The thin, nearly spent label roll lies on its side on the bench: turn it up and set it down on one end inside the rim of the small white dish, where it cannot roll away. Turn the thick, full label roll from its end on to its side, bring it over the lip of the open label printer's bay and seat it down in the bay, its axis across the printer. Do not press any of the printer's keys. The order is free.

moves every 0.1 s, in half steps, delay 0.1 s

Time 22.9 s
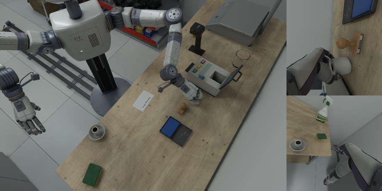C560 R371692332500600500539500408096t515488623i521606624m504606625r487607622l472604602e296637406 L557736381558578523455507589037t515488625i516417626m506456563r490458557l478459551e533681472

L481490515474482521500
L479492516474482521500
L478494518472482520500
L478494518472484520500
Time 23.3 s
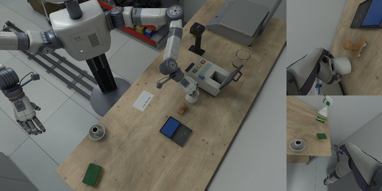C560 R371692332500600500539500408096t515488623i521606624m504606625r487607622l472604602e296637406 L552735384543589513443515581037t515488625i516417626m506455563r490458556l478458550e535682479

L478498518472484520500
L478498518473482523500
L480500519473482523500
L480500519472484520500
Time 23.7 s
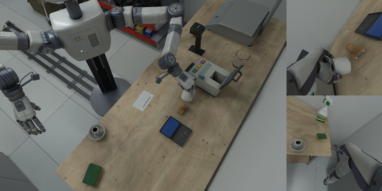C560 R371692332500600500539500408096t515488623i521606624m504606625r487607622l472604602e296637406 L547734387528596499431520569037t515488625i516417626m506455563r490458556l478458550e536685487

L478502518472484520500
L478502518474482521500
L478502518474482521500
L478504518472484522500
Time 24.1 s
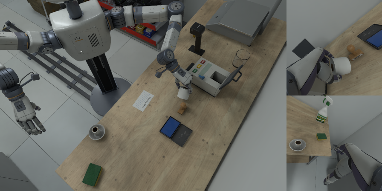C560 R371692333500600500539500408096t515488623i521606624m504606625r487607622l472604602e296637406 L542735390515597483420522556037t515488625i516417626m506455563r490458556l478458550e536687494

L480506519472484522500
L479506521474482521500
L477506520474482521500
L478508518472484522500t504467493r500499500
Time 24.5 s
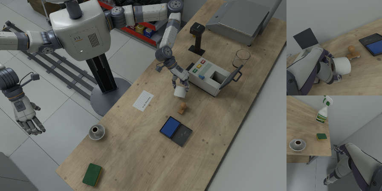C560 R371692333500600500539500408096t515488623i521606624m504606625r487607622l472604602e296637406 L537736393503594465411518541037t515488625i516417626m506455563r490458556l478458550e536689502

L478510518472484522500
L480510519472482520500
L478510518474482521500
L479512516474484521500
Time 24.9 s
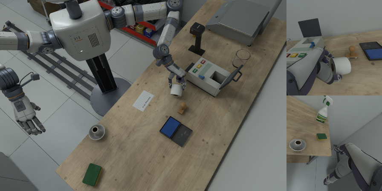C560 R371692332500600500539500408096t515488623i521606624m504606625r487607622l472604602e296637406 L532738396495585447404511527037t516488625i516417626m506455563r490457556l478458550e535691508

L480514515475486519500
L484516514479486516500
L486518511482490514500
L492516507489494508500
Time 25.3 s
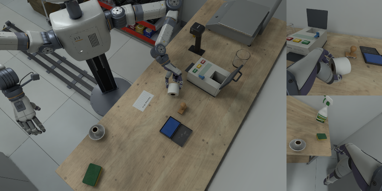C560 R371692332500600500539500408096t515488623i521606624m504606625r487607622l472604602e296637406 L528741399491574433401502515037t516488625i516417626m506455563r490457556l478458550e534692512

L496514505494496504500
L499512502
L498508499
hold
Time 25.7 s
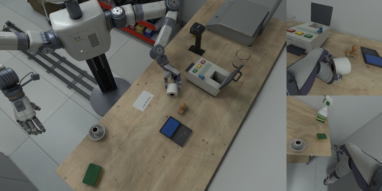C560 R371692332500600500539500408096t515488623i521606624m504606625r487607622l472604602e296637406 L527743399491571430401500513037t516488625i516417626m506455563r490457556l478458550e534693512

L500500500
hold
hold
L500502500
L500504500
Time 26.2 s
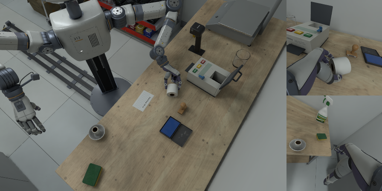C560 R371692332500600500539500408096t515488623i521606624m504606625r487607622l472604602e296637406 L527744399491571430401500513037t516488625i516417626m506455563r490457556l478458550e534693512

L500504500
L500506500
L500500500
Lt500467492
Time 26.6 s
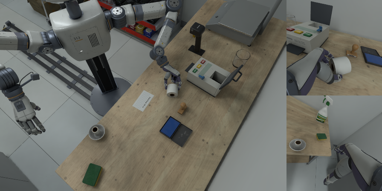C560 R370692333500600500539500408096t515488623i521606624m504606625r487607622l472604602e296637406 L527744399491571430401500513037t518488625i516417626m506455563r490457556l478458550e534693512

hold
hold
hold
hold
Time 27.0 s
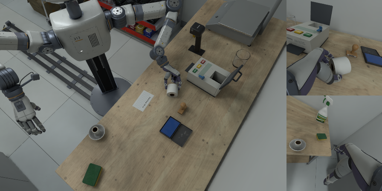C560 R371692332500600500539500408096t515488623i521606624m504606625r487607622l472604602e296637406 L527744399491571430401500513037t516488624i516417626m506455563r490457556l478458550e534693512

Lt502472495i502528495
Lt500488499i500512499
Lt500501500i500499500
Lt500503500i500497500
Lt500504500i501496500
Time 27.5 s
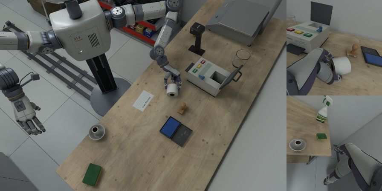C560 R371692332500600500539500408096t515488623i521606624m504606625r487607622l472604602e296637406 L527744399491571430401500513040t516490625i516415625m506455563r490457556l478458550e534693512

Lt499509500i500493500m500501504r500502503l500501503
Lt499506500i499495500m500500506r500503504
Lt499502500i499500500m500500506r500502506l501502506
Lm500500506l500501503
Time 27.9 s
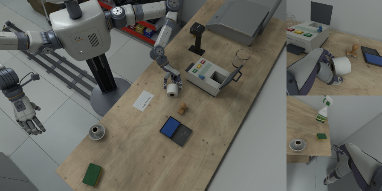C560 R371692332500600500539500408096t515488623i521606624m504606625r487607622l472604602e296637406 L527744399491571430401500513050t515497625i515409626m506455568r490460559l478459553e534693512

Lm500501505
Lt500503500i500496500r500500502l500500502
L500490500r500500502
L500478500m500500501r500500502
